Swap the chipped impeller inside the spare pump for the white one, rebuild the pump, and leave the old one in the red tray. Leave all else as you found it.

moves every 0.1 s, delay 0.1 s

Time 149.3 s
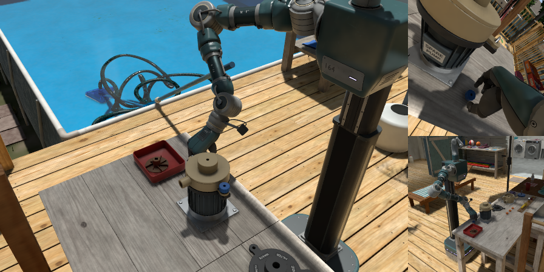C538 R497707469500600500418500443023t515520624i516574625m506543574r490540566l479539560e502614552

R499513500t500502500i500497500
Rt500506500i501494499m500501499r500500499l500500499
R501502500t500500501i500498500m500501500r499500500l501500500
Rt500503500i500496500
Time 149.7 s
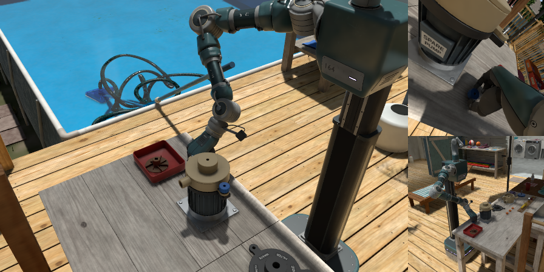C538 R497711469500600500417500444014t515526624i516567625m506544573r490540565l479539559e502616550

Rt500503500m500500501r500500501
Rt500503500
R501498500t501508498i501493498m500500499r500500499l500500499
R501490501t501515495i502485495m500500497r500500497l500500497
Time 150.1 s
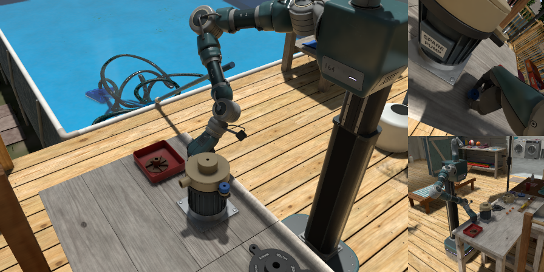C538 R497711469500600500417500444012t515527624i515566625m506544574r490540566l479539560e502617550

R501479502t502520493i503480493
R500463504m500500497r500500497l501500497e504479517
R498451505m500500497r500500497e506472521
R496443500t501518495m500500497r500500497l501501498
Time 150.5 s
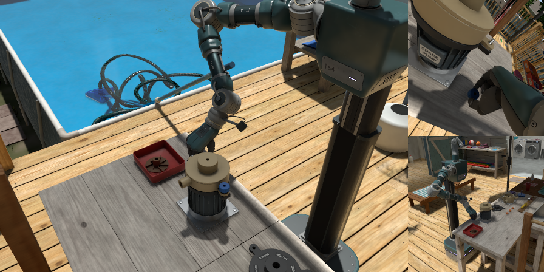C538 R496701470500600500417500444010t516529623i516565625m507544570r490540563l479539556e503612554

R495443492m500500497r500500497l500500498
R493448478
R490456467m500500497r500501497l500500498
R489464461e482487471
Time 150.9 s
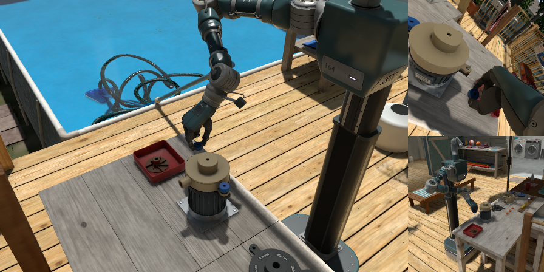C538 R493679465500600500417500444010t515529624i516564625m507544567r490540559l479539554e504603558

R490472462t502519494m500500497r500501498l500501498
R494484472
R497495484
R500500495m500501499r499501499l500501499
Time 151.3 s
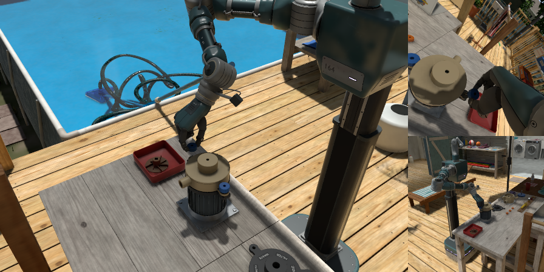C538 R489670451500600500417500444010t515529624i516564625m507544564r490541557l478540552e497599545

hold
hold
R501500499r500502499l500501500
R501501499
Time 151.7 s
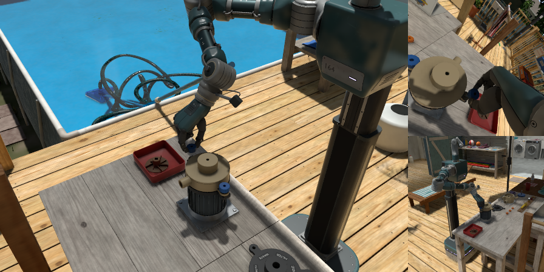C538 R489670451500600500417500444010t515529624i516564625m507545563r490542556l478541551e496599544

R502504498
R502507498
R503507498
R503505498500499500500
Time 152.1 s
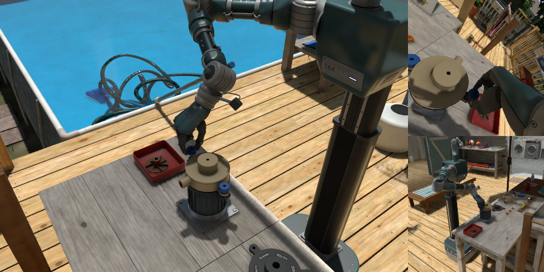C538 R489672450500600500417500444010t515529624i516564625m507545563r490543556l478542551e496600544

R502503498
R500502498
R500501500
R501501501
